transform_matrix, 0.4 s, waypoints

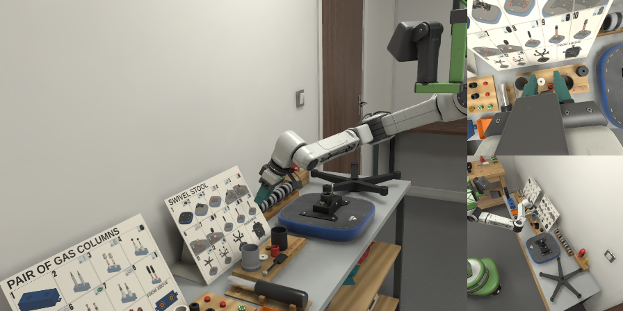R 945 122 221, 50 -1 -87, -1 -100 0, 34. Base. Camera 291 1295 729, 52 -81 -25, -85 -53 -6
matrix: 0.865 -0.015 0.501 0.945 -0.013 -1.000 -0.007 0.122 0.501 -0.001 -0.865 0.221; gripper: 0.034
base: 0.000 0.000 0.000

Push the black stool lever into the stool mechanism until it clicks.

matrix: 0.862 0.337 0.378 0.932 0.364 -0.931 -0.001 0.154 0.352 0.138 -0.926 0.176
